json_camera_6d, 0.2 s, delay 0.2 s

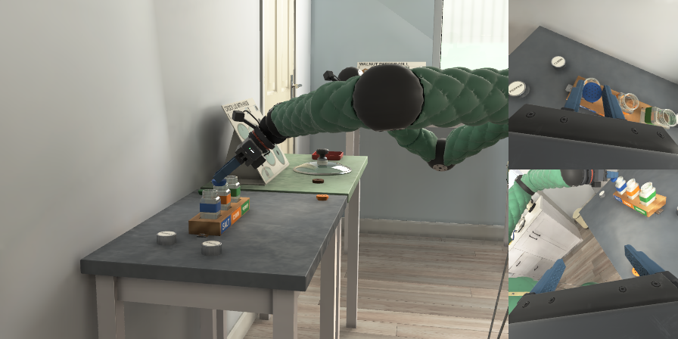R 253 -152 1939, -26 62 -74, -79 31 54, 110. L -84 15 1621, -76 64 13, 3 -17 99, 34. Camera 1188, -1 -99 -17
{"right": {"position": [0.253, -0.152, 1.939], "rotation": [-0.561, -0.720, -0.409, -0.785, 0.306, 0.538], "gripper": 0.110}, "left": {"position": [-0.084, 0.015, 1.621], "rotation": [-0.655, -0.749, -0.104, 0.034, -0.166, 0.985], "gripper": 0.034}}

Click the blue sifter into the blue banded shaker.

{"right": {"position": [0.253, -0.152, 1.939], "rotation": [-0.560, -0.721, -0.409, -0.786, 0.306, 0.538], "gripper": 0.110}, "left": {"position": [-0.105, 0.021, 1.623], "rotation": [-0.654, -0.749, -0.103, 0.034, -0.166, 0.986], "gripper": 0.024}}
